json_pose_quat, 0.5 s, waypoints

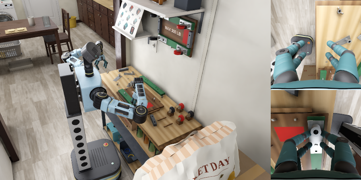R 380 -126 77, 0 0 -100, -99 -15 0, 21, tips 19 -19 131, 19 19 131, -19 19 131, -19 -18 131. L 232 450 161, 0 -1 -100, 99 14 0, 56, tips 19 36 131, 19 -36 131, -19 -36 131, -19 36 131. Base. Camera -127 -1345 1129, 31 77 -57, 93 -37 1
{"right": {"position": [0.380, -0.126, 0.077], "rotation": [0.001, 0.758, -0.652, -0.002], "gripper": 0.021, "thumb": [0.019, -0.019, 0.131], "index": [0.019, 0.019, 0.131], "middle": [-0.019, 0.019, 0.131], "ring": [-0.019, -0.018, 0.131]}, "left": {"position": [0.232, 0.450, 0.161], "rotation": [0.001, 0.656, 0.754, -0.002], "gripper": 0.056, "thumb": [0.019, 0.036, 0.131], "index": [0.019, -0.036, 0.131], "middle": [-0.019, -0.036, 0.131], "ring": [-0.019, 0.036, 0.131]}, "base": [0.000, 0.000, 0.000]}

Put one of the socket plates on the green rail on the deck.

{"right": {"position": [0.380, -0.125, 0.065], "gripper": 0.007, "thumb": [0.019, -0.004, 0.125], "index": [0.019, -0.005, 0.120], "middle": [-0.019, -0.005, 0.120], "ring": [-0.019, 0.006, 0.120]}, "left": {"index": [0.019, -0.037, 0.131]}}
